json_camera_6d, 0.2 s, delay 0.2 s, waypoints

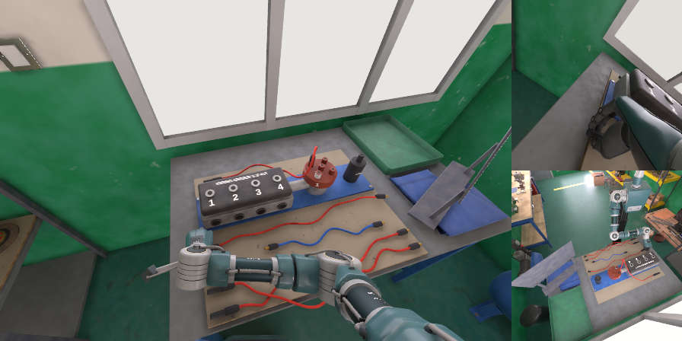R -183 262 643, -4 66 75, -26 -73 63, 8, tips 7 32 124, 25 53 125, 7 56 125, -10 43 56, -22 42 51. Base. Camera 681, 0 -67 -74
{"arm": {"position": [-0.183, 0.262, 0.643], "rotation": [-0.964, 0.172, -0.202, -0.262, -0.733, 0.627], "gripper": 0.008, "thumb": [0.007, 0.032, 0.124], "index": [0.025, 0.053, 0.125], "middle": [0.007, 0.056, 0.125], "ring": [-0.010, 0.043, 0.056], "little": [-0.022, 0.042, 0.051]}, "base": [0.000, 0.000, 0.000]}

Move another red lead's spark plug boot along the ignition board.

{"arm": {"position": [-0.184, 0.263, 0.641], "rotation": [-0.964, 0.171, -0.203, -0.262, -0.734, 0.627], "gripper": 0.000, "thumb": [0.017, 0.060, 0.113], "index": [0.020, 0.042, 0.120], "middle": [0.005, 0.042, 0.119], "ring": [-0.010, 0.043, 0.056], "little": [-0.022, 0.042, 0.051]}, "base": [0.000, 0.001, 0.002]}
